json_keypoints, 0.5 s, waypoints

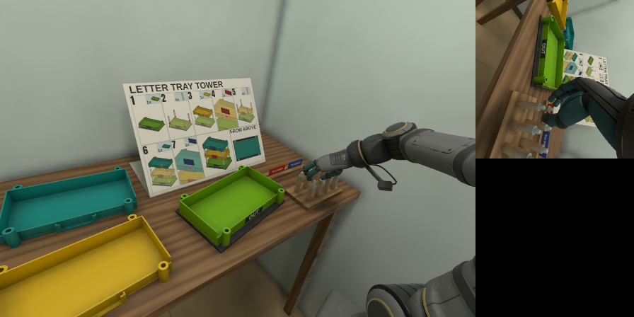R 331 -210 102, 35 -40 -85, 75 66 0, 24, tips 13 21 104, 20 58 105, 5 57 105. Camera 172 360 450, 52 -68 -51, -75 -66 12
{"arm": {"points": [288.7, -161.6, 203.4, 314.3, -224.1, 101.8, 347.3, -195.2, 101.8], "thumb": [12.7, 21.1, 104.3], "index": [19.8, 57.6, 105.1], "middle": [5.2, 57.5, 104.9]}}

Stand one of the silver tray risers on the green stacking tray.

{"arm": {"points": [288.7, -162.5, 163.3, 313.9, -224.9, 61.4, 347.2, -195.7, 61.4], "thumb": [12.8, 20.9, 104.3], "index": [19.8, 57.8, 105.2], "middle": [5.2, 56.9, 104.9]}}
